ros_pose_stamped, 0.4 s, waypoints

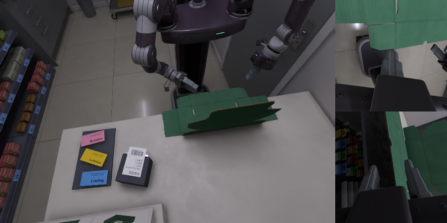R 309 -78 867, 68 71 -18, 25 0 97, 47. L 362 171 965, 12 -41 -91, -20 -90 38, 0. Base. Camera 852 -238 1605, -50 -1 -87, 13 99 -9
right_pose: {position: {x: 0.3093, y: -0.0783, z: 0.8671}, orientation: {x: 0.348, y: 0.684, z: 0.615, w: 0.182}}
right_gripper: {position: 0.0471}
left_pose: {position: {x: 0.3621, y: 0.1708, z: 0.9653}, orientation: {x: 0.972, y: -0.086, z: 0.078, w: 0.202}}
left_gripper: {position: 0.0000}
base: {forward: 0.0000, left: 0.0000, turn_left: 0.000}

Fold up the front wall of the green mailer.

right_pose: {position: {x: 0.3090, y: -0.0787, z: 0.8665}, orientation: {x: 0.349, y: 0.684, z: 0.614, w: 0.181}}
left_pose: {position: {x: 0.3490, y: 0.1635, z: 0.9638}, orientation: {x: 0.980, y: 0.005, z: 0.046, w: 0.191}}
left_gripper: {position: 0.0004}
base: {forward: -0.0002, left: 0.0000, turn_left: 0.000}
